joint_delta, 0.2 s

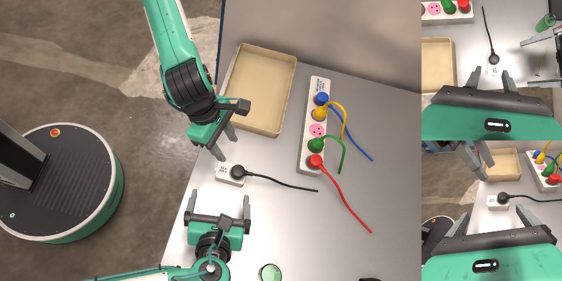R joints 79 22 -86 46 -38 69 -91, 775 -72 100, -7 86 -51, 99 12 6, 110. L joints 91 21 -93 80 -110 67 -132, 762 41 140, 46 -13 -88, -27 -96 0, 48. Torso joints 623. Camera 764 -237 779, -6 41 -91, 97 24 4

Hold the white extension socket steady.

R469498517497523455527500 L485484492478472468497500
